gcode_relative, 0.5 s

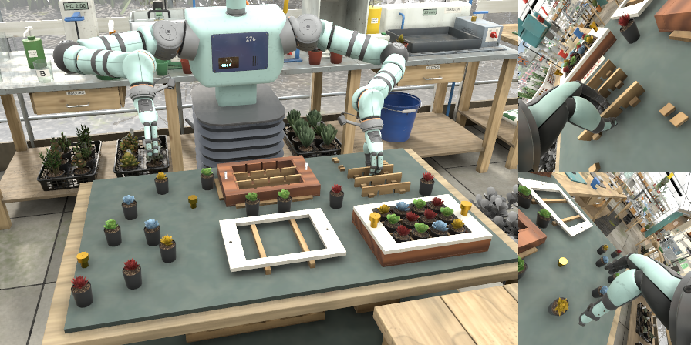R 498 -301 175, 0 0 -100, 100 0 0, 81, tips 13 -10 103, 18 89 104, 3 90 105. L 514 308 32, 0 0 -100, -100 0 0, 12, tips 13 -26 104, 18 -53 105, 3 -49 106. Base. Camera 1616 -262 699, -85 18 -49, 21 98 0

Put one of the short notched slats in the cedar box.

T2 G91 G1 X0.0 Y-0.1 Z0.3 A0.0 B0.0 C0.0 S1.1
T2 M100 (thumb) 0.1 -2.8 0.2
T2 M100 (index) 0.0 7.1 0.1
T2 M100 (middle) -0.1 0.4 0.2
